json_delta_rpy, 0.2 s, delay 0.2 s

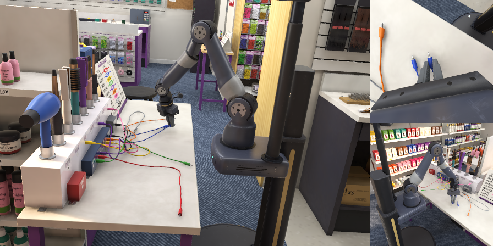R 371 -234 38, -23 -26 -94, -74 67 0, 11. Base. Camera 350 1421 661, -3 -94 -35, -100 0 7

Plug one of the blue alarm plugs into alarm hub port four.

{"arm": {"position": {"x": 19.4, "y": 38.2, "z": 10.0}, "rotation": {"roll": 0.1, "pitch": -0.1, "yaw": 17.9}, "grip": 0.00}}
